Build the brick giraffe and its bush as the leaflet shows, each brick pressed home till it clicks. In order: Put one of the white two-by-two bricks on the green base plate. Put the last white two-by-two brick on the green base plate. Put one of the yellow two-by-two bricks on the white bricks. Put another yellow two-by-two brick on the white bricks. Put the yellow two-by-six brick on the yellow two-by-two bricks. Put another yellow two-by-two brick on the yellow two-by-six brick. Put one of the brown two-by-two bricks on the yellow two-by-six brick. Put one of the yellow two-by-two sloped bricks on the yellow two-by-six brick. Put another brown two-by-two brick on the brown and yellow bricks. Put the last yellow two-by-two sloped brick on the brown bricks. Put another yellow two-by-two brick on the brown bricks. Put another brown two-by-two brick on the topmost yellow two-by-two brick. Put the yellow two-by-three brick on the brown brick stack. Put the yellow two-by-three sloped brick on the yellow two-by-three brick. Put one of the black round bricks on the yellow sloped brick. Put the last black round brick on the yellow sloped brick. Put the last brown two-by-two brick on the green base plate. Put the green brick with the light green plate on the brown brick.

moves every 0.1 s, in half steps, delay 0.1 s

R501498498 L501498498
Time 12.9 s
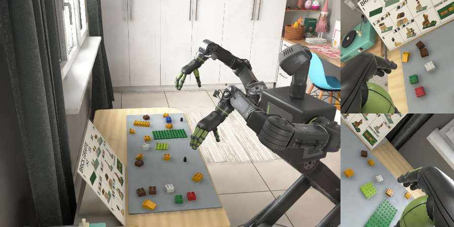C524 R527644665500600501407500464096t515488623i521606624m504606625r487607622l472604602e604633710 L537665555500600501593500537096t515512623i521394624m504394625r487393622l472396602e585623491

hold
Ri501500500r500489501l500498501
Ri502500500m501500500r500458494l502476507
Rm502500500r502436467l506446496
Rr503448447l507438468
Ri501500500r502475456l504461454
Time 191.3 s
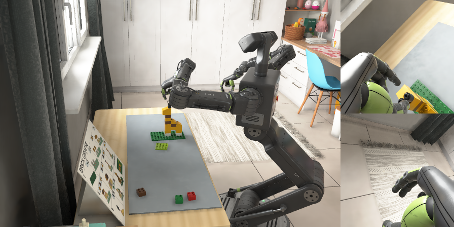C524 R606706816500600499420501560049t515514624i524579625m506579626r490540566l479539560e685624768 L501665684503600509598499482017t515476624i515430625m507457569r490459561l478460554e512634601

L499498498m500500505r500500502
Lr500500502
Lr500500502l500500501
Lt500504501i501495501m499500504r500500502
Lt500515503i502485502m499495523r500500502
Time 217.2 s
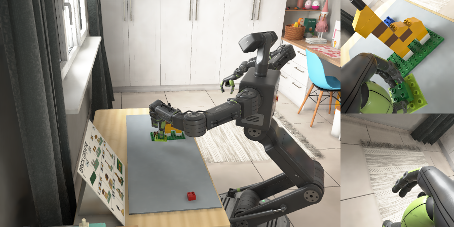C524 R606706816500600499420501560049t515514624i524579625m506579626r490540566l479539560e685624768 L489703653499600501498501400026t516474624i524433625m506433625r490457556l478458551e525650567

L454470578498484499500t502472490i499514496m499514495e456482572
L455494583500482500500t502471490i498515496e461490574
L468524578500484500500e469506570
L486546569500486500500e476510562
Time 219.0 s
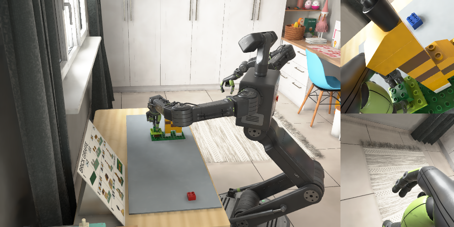C524 R606706816500600499420501560049t515514624i524579625m506579626r490540566l479539560e685624768 L483710679499600501517501401026t515474624i523433625m506433625r490457556l478458551e515651587

L501504498
L501504498
L503502497
L502500499
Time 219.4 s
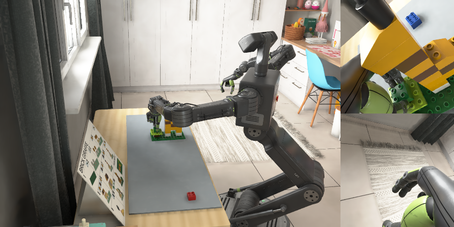C524 R606706816500600499420501560049t515514624i524579625m506579626r490540566l479539560e685624768 L484710679499600501517501401026t515474624i523433625m506433625r490457556l478458551e515651587

L501500502
L497500503t502473490m500513495
L494500498
L496500493
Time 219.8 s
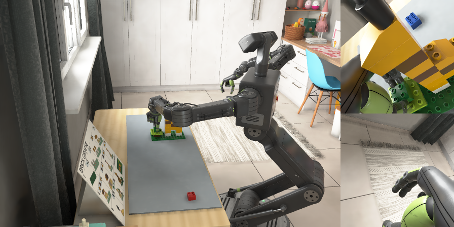C524 R606706816500600499420501560049t515514624i524579625m506579626r490540566l479539560e685624768 L483710680500600501517501401026t515474624i523433625m507433625r490457556l478458551e515652587

L500502492
L503502497
L502504501
L502514501
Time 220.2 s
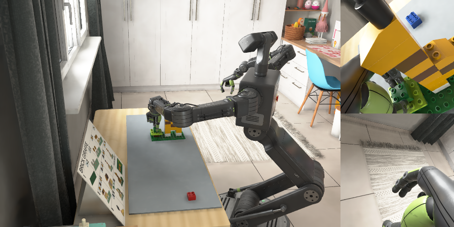C524 R606706816500600499420501560049t515514624i524579625m506579626r490540566l479539560e685624768 L483711679499600501517501401026t515474624i523433625m507433625r490457556l478458551e515652587

L502522501t503471490i499514496m499514495
L501522498t503469489
Lt503468488i498515496m499514495
hold
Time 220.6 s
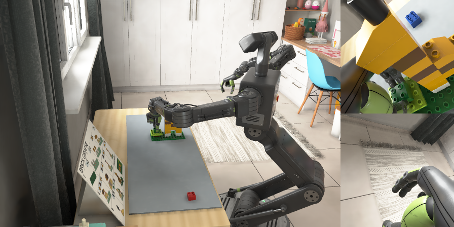C524 R607706816500600499420501560049t515514624i524579625m506579626r490540566l479539560e685624768 L483712679499600501517501402026t515474624i523434625m506433624r490457556l478458551e515652587

hold
L501510498t501483496i499507498m500507498
L501502498t501500500i501500500m500501500
L500500500t500502500i501498500m500498500
L499496498t500500499i501500500m500499500
L497484497t500501500i500498500m500498500
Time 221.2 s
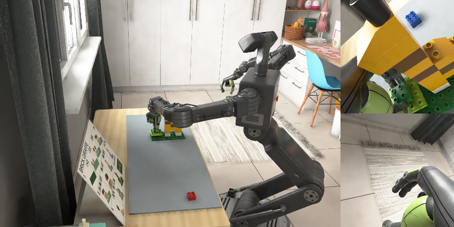C524 R606706816500600498420501560049t515514624i524579625m506579626r490540566l479539560e685624768 L483711679500600500517501401030t515477624i524432625m506431625r490457556l478458551e515652587

L495466496
L493446489t500511500i499489500m500489500r500500503l500501503e500474494
L489434480t500510500m500490500r500501504e504466487
L485424466t500507500r500502507l501502506
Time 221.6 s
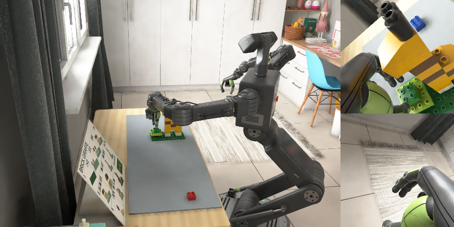C524 R606706816500600498420501560049t515514624i524579625m506579626r490540566l479539560e685624768 L482701677499600501517501401046t515484624i524423626m506423625r490458558l478459553e515648585

L478416454l500501504
L477420445r500500504l500500503
L473422442r500500502l500500502
L471430435r500500502
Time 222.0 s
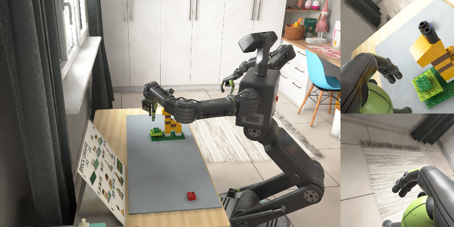C524 R606706816500600499420501560049t515514624i524579625m506579626r490540566l479539560e685624768 L477684666499600501517501401050t515486624i524421626m506421625r490459564l478460557e518642579

L467442428
L464464423r500500502l501500501e517488470
L466488425
L478514448
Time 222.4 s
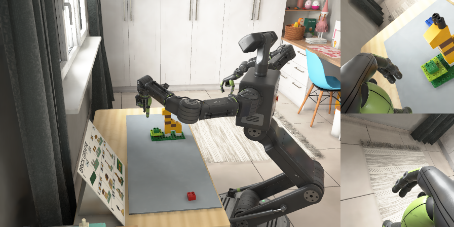C524 R606706816500600499420501560049t515514624i524579625m506579626r490540566l479539560e685624768 L470676650499600501517501401050t515486624i524421626m506421625r490459566l479460559e521640572

L491530474l500501501
L497522491r500501500
hold
hold
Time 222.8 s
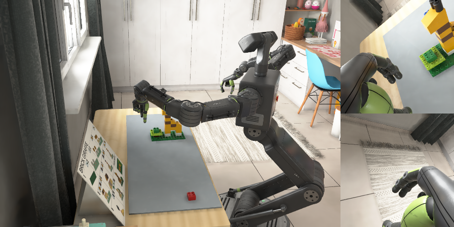C524 R606706816500600499420501560049t515514624i524579625m506579626r490540566l479539560e685624768 L468680647499600501517501401050t515486624i524421626m506421625r490460566l478461560e522642571

hold
hold
hold
hold
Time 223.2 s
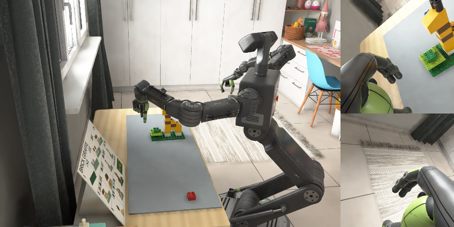C524 R606706816500600499420501560049t515514624i524579625m506579626r490540566l479539560e685624768 L468680647499600501517501401050t515486624i524421626m506421625r490460566l478461560e522642571

hold
hold
hold
hold
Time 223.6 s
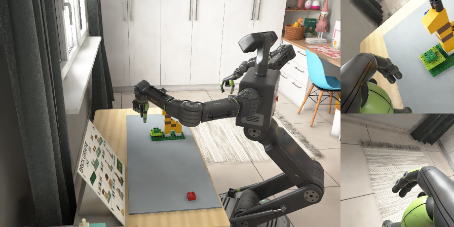C524 R606706816500600499420501560049t515514624i524579625m506579626r490540566l479539560e685624768 L468680647499600501517501401050t515486624i524421626m506421625r490460566l478461560e522642571

done
